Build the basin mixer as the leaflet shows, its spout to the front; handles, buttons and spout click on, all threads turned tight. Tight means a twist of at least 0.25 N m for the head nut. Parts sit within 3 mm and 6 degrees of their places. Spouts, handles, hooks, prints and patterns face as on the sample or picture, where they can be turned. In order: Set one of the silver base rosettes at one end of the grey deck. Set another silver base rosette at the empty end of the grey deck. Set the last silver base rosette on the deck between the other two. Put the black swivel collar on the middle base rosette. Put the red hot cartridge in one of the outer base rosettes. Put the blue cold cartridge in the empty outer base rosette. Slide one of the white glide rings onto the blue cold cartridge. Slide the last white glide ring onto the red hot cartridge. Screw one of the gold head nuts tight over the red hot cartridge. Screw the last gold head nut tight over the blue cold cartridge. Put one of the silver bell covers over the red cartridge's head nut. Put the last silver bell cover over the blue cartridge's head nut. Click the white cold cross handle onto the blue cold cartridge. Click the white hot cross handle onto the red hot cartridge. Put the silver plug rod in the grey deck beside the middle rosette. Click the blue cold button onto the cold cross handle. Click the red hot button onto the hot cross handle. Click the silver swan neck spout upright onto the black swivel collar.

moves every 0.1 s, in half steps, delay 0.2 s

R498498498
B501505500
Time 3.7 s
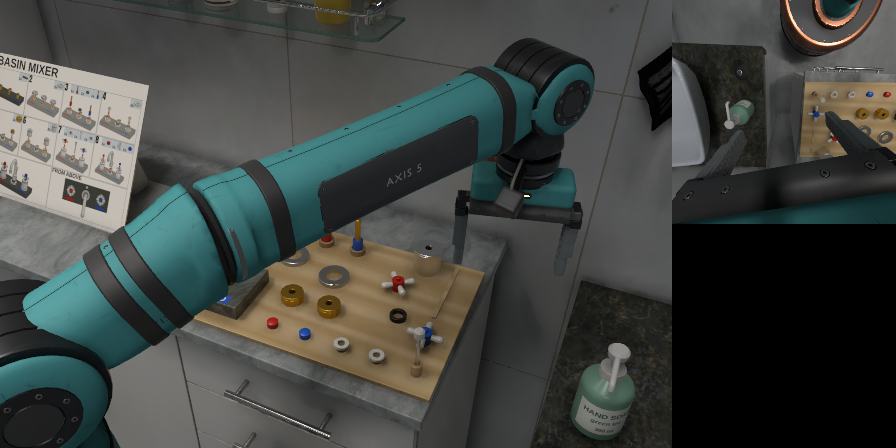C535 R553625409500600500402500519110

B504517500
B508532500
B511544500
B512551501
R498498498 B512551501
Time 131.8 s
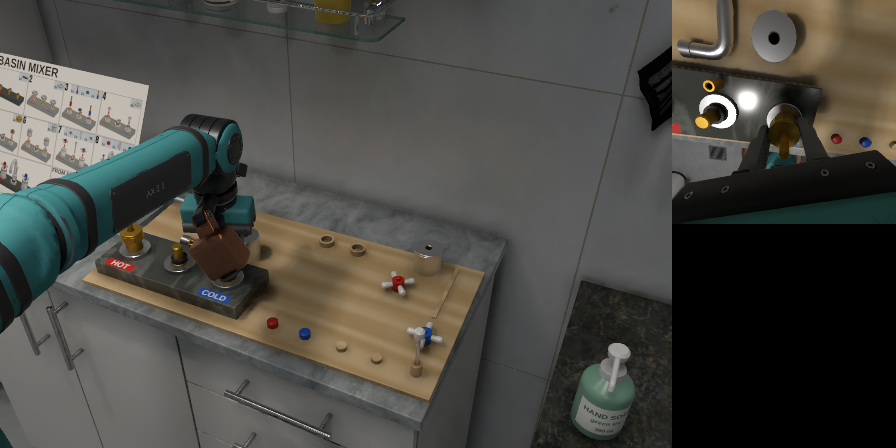C535 R452673468500600500600500492039

R500498498500500500512
hold
hold
hold
R498498498500494500500
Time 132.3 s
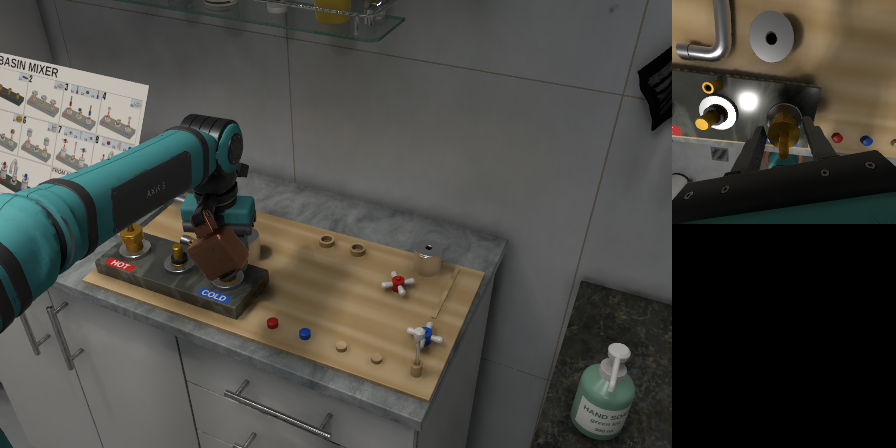C535 R452673468500600500600500491051

R498498498500456500500
R500498498500412500500
R500498498500382500500
R500498500500372500500
R498498500500370500500
R498498498502370500500
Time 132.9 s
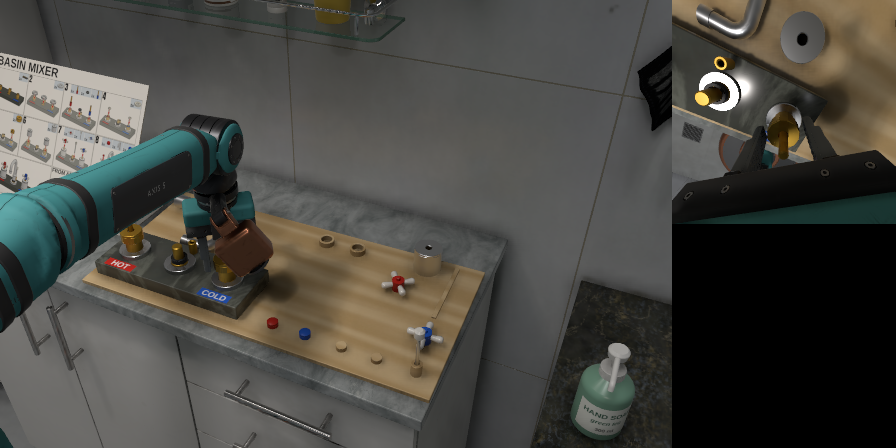C535 R453673468500600500594500533051

R498498498502370500500
R500496498502370498500
R500498498500370498500
R500498498500370500500
R498498498500370500500
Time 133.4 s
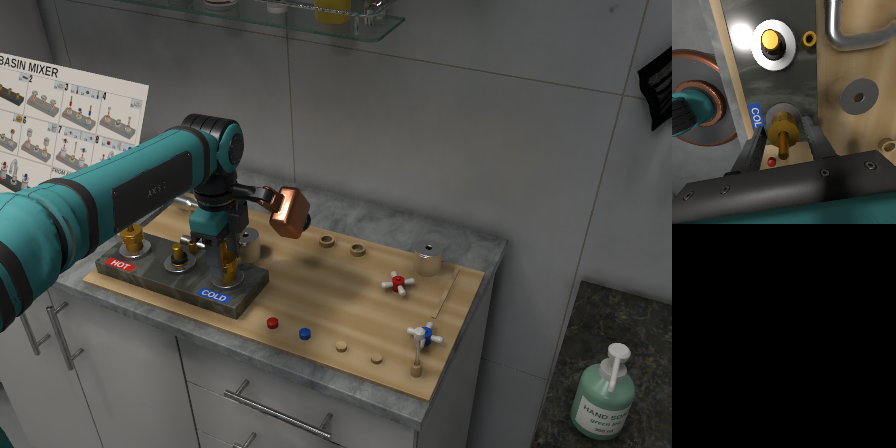C535 R452673469500600500522500597051

R498498498502370500500
R498498498502370500500
R500498498502370500500
R500498498500370500500
R500498498500370500500
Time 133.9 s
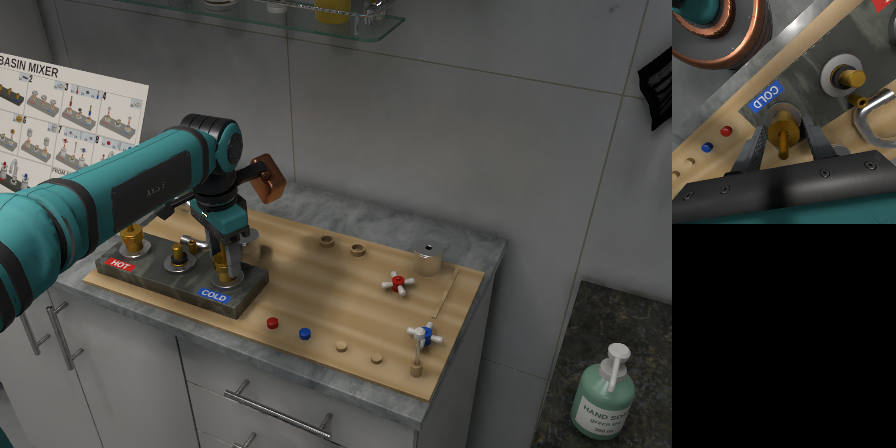C535 R452673468500600500429500571051

R498498498500370500500
R500498498500370500500
R500498498500370502500
R500498498500370502500
R498498500500370500500
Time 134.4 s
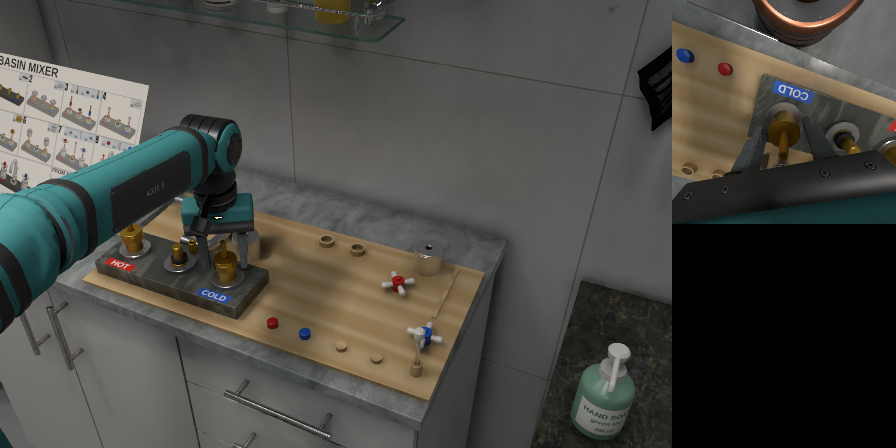C535 R452673468501600500402501478051

R498498500500370500500
R498496498500370500500
R500498498500370500500
R500498498500370500500
R500498498498370500500
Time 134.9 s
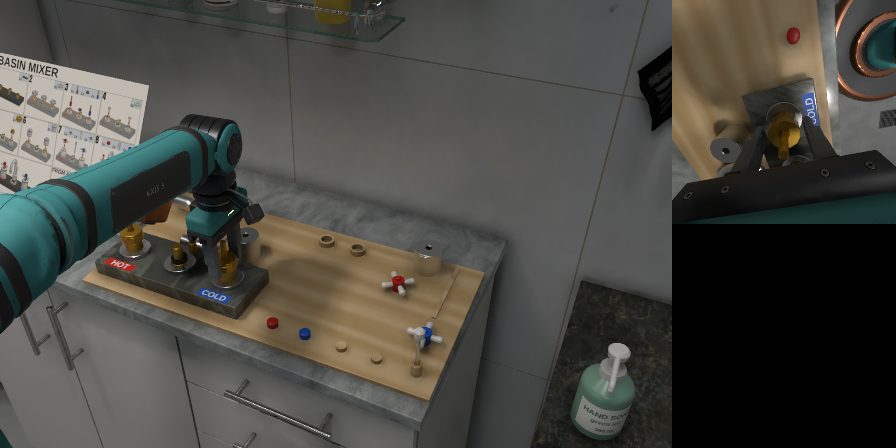C535 R452673468500600500466500406051

R500498500498370500500
R500498500500378500500
R498498498500410500500
R498498498500450500500
R498498498500480500500
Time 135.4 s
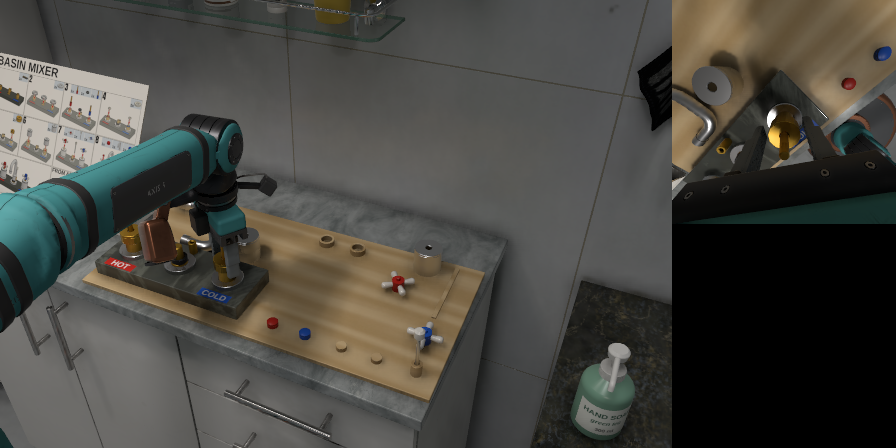C535 R453673469500600500561500421051

hold
hold
R500498498500500498460
R500498498500500498460
R500498498500500500460
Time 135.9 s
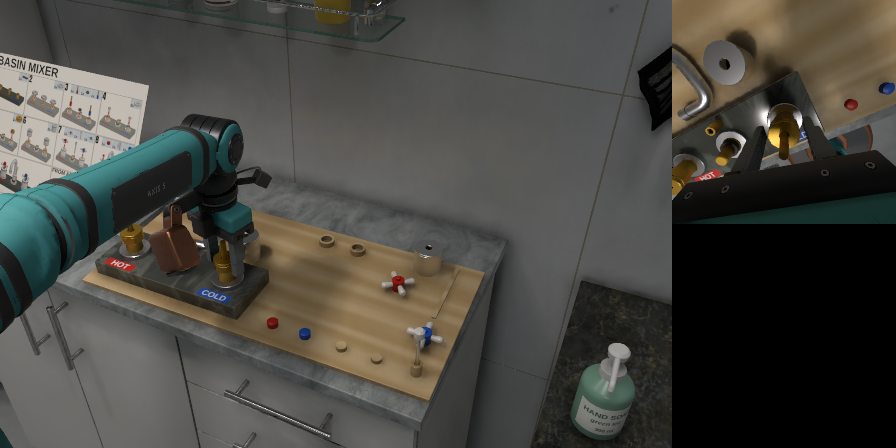C535 R452673468500600500577500436051

R498498498500500500490
R498498498500500500490
R498498498500500500490
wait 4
R500498498500546500500
R500498498500590500500
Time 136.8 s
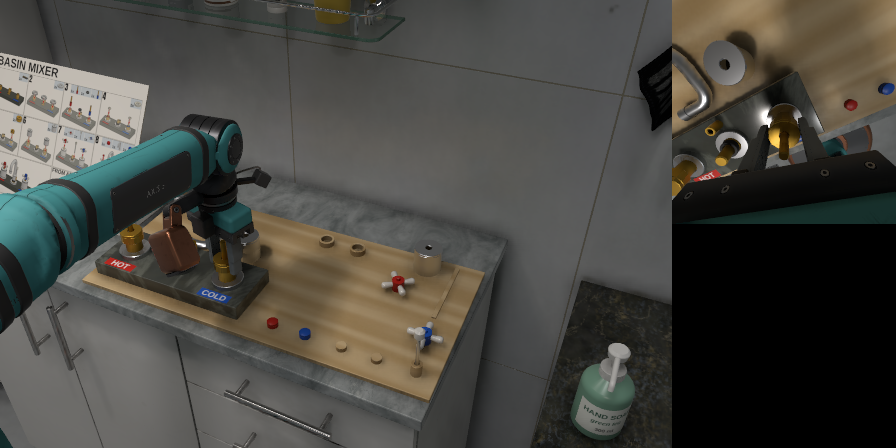C535 R452673469500600500577500437039

R498498498500622500500
R498498498500630500500
R498498498500632500500
R498498500500632500500
R498498500500630500500
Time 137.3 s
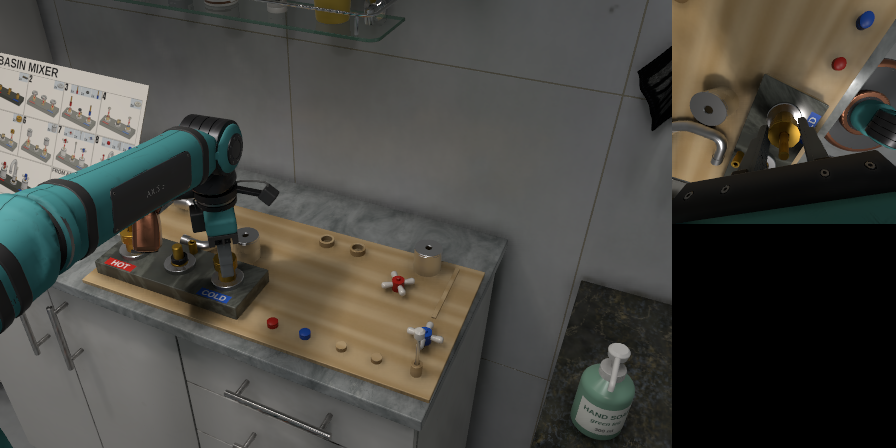C535 R453673468500600500515500401039

R498498500500630500500
R498498500500630500500
R498498500500632500500
R500498500500632500500
R500498500500632500500
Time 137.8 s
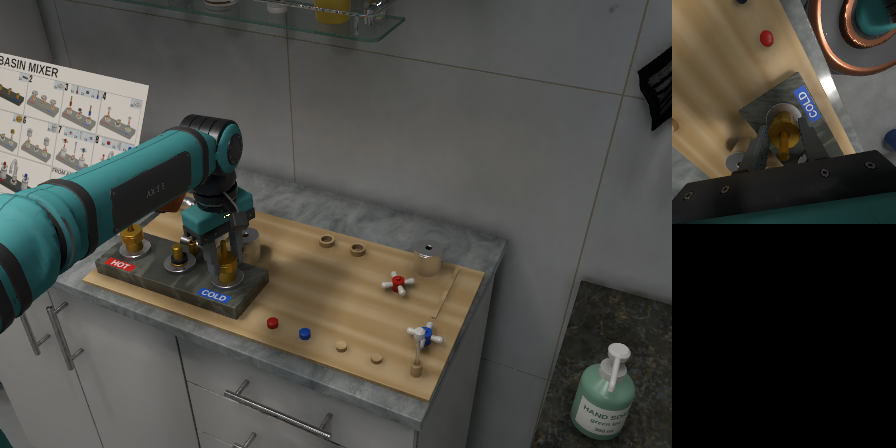C535 R452673468500600500424500435039

R500498500500630500500
R500498500502630500500
R500498500502632500500
R500498500502632500500
R500498500500632500500
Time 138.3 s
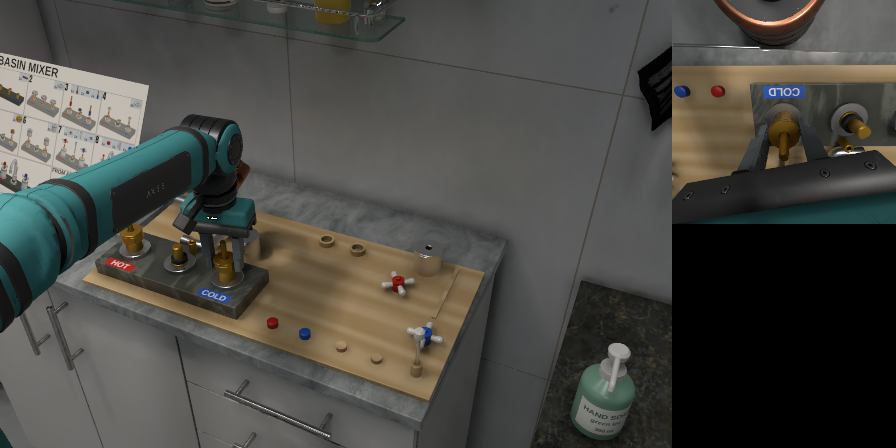C535 R452674468500600499405500530039

R502498500500630500500
R502498500500630498500
R502498500500632498500
R502498500500632498500
R502498500500632498500
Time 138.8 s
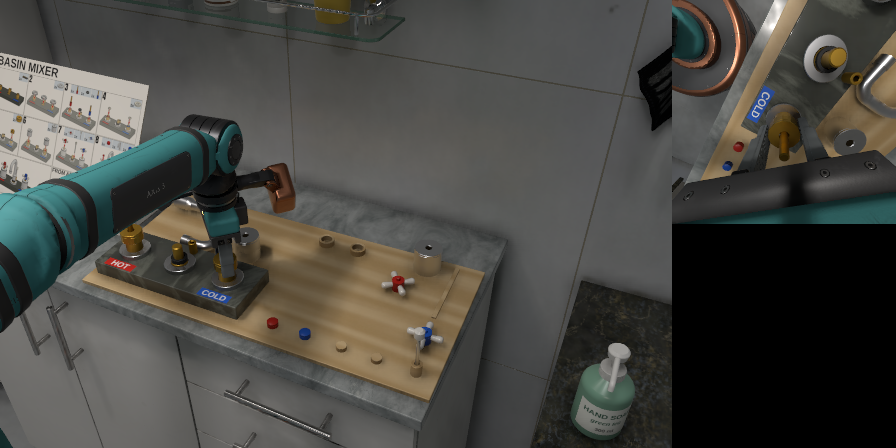C535 R452674468499600500475500597039

R502498498500630498500
R502498498500632498500
R502498498500632500500
R502498498500632500500
R502498498500630500500
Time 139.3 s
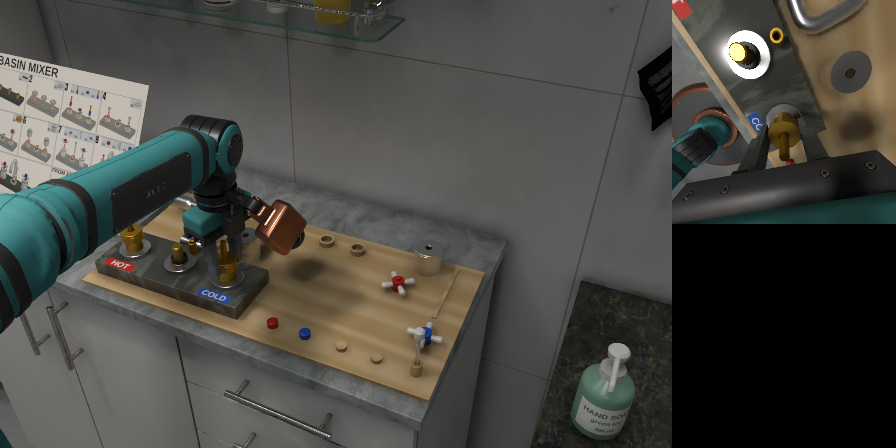C535 R452674469500600500570500572039

R500498498498624500500
R500498498498586500500
hold
R500498498500512500500
hold
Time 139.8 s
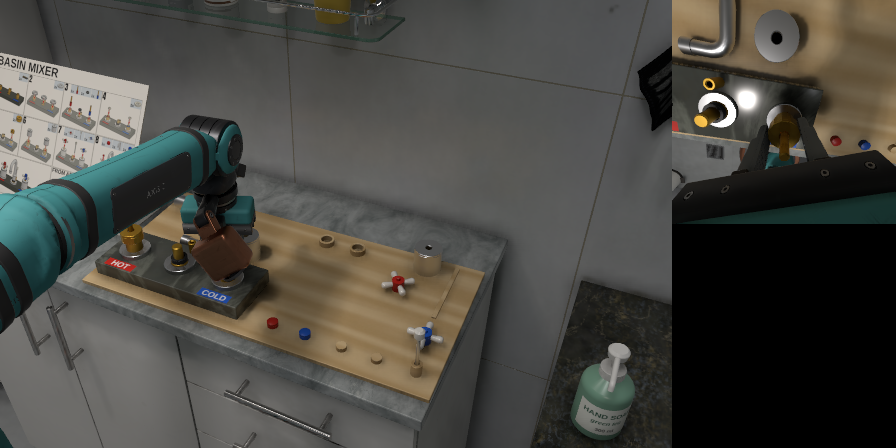C535 R452674469500600500600500494039

hold
R500498498500500500512
hold
hold
hold
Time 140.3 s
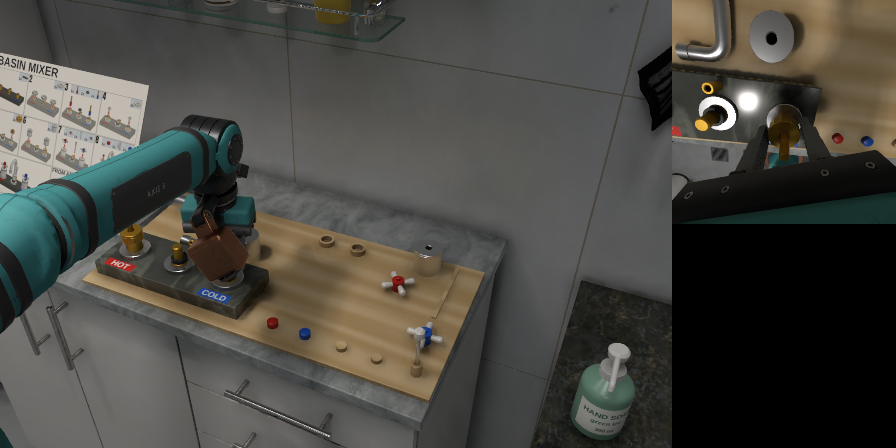C535 R452674469500600500600500491051

R498498498500492500500
R498498498500456500500
R498498498500414500500
R500496498500384500500
R500496498500372500500
R500498498500370500500
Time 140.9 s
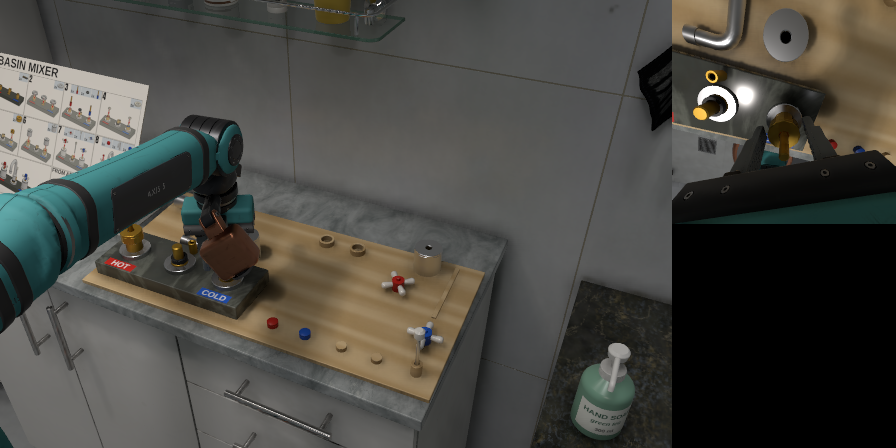C535 R452674468500600500599500515051

R498498498502370500500
R498498498502370500500
R498498498502370498500
R500498498500370498500
R500498498500370498500
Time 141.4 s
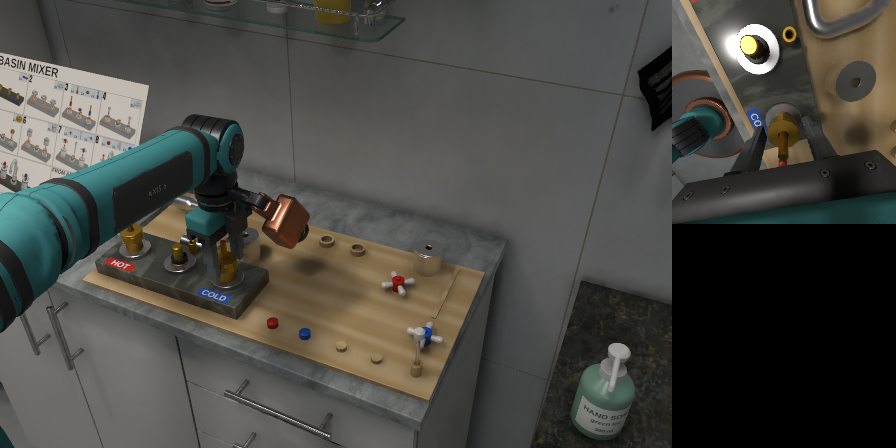C535 R452674468499600500542501591051

R500498498500370500500
R498498498502370500500
R498498498502370500500
R498498498500370500500
R500498500500370500500
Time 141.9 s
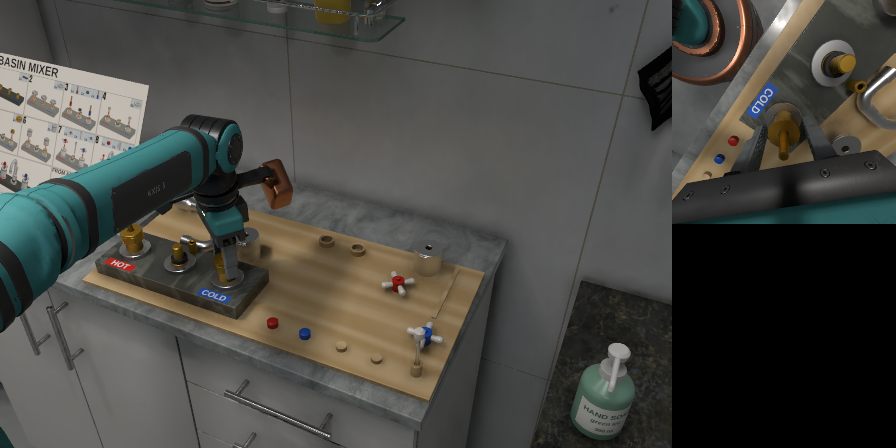C535 R452674468500600500445500584051

R500498500500370500500
R500498498500370502500
R500498498500370502500
R500498498500370500500
R500498498500370500500
